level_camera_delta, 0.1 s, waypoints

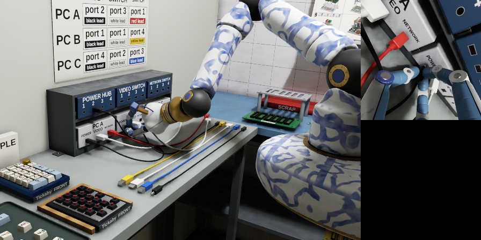R -127 344 1020, -72 47 51, 31 -44 84, 7, tips 0 -12 145, 10 6 142, -7 9 145. Base. Camera 383, 2 29 96, 100 -6 0

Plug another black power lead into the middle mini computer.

R499500501500499500493t500510495i497498498m511489492 B500500500
